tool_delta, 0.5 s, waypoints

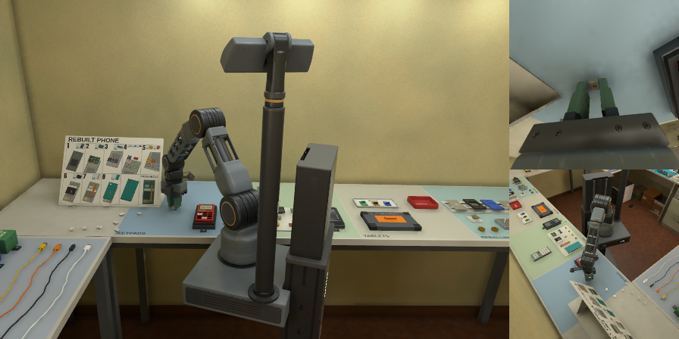R -309 708 1461, -1 100 0, 92 1 -40, 20. Base. Camera 735, 1 35 94, 100 -4 0

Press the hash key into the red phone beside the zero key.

R500500508500500500480
